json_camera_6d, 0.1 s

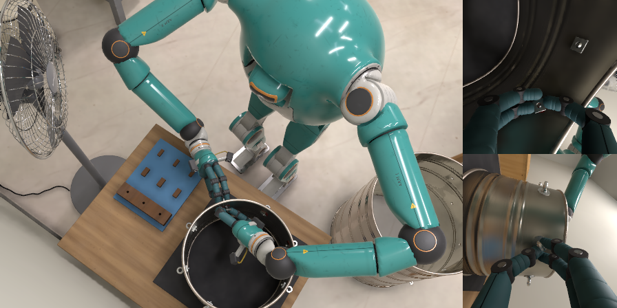R -27 119 1150, 37 81 -45, 21 -55 -81, 0, tips 0 -3 144, 12 8 148, -12 2 145. L -20 149 1145, -56 -40 73, -62 -39 -69, 6, tips 0 13 129, 12 -5 130, -12 -14 131. Base. Camera 1253, 4 -36 -93
{"right": {"position": [-0.027, 0.119, 1.150], "rotation": [0.904, -0.202, 0.377, 0.215, -0.548, -0.809], "gripper": 0.000, "thumb": [0.000, -0.003, 0.144], "index": [0.012, 0.008, 0.148], "middle": [-0.012, 0.002, 0.145]}, "left": {"position": [-0.020, 0.149, 1.145], "rotation": [-0.557, 0.830, 0.032, -0.615, -0.386, -0.687], "gripper": 0.006, "thumb": [0.000, 0.013, 0.129], "index": [0.012, -0.005, 0.130], "middle": [-0.012, -0.014, 0.131]}, "base": [0.000, 0.000, 0.000]}

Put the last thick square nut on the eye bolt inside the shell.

{"right": {"position": [-0.027, 0.121, 1.149], "rotation": [0.919, -0.225, 0.324, 0.159, -0.541, -0.826], "gripper": 0.000, "thumb": [0.000, 0.007, 0.139], "index": [0.012, -0.006, 0.142], "middle": [-0.012, -0.003, 0.143]}, "left": {"position": [-0.020, 0.148, 1.145], "rotation": [-0.559, 0.829, 0.032, -0.615, -0.389, -0.686], "gripper": 0.002, "thumb": [0.000, 0.011, 0.128], "index": [0.012, -0.006, 0.130], "middle": [-0.012, -0.010, 0.129]}, "base": [0.000, 0.000, 0.000]}
